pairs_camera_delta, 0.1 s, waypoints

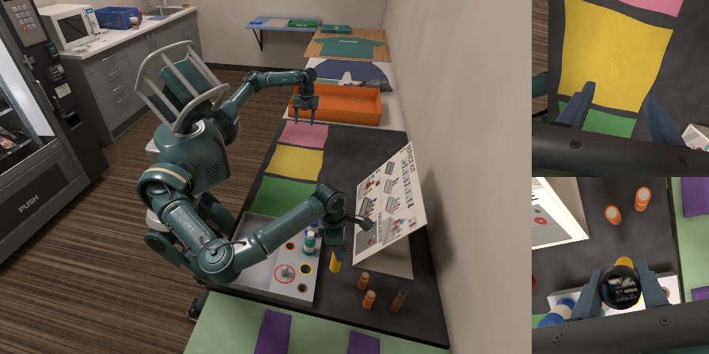R 214 212 828, 28 77 57, -24 63 -74, 39. L 175 -254 1324, 1 77 63, 97 14 -19, 60. Base. Camera 863, -2 -77 -64

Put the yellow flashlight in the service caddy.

R: position x=-38 y=-6 z=+9 rotation rx=+0.5 ry=-0.3 rz=+0.1 grip=-5 | L: position x=+0 y=+0 z=+0 rotation rx=-0.3 ry=-0.2 rz=-0.2 | base forward=+0 left=+0 turn_left=+0.0
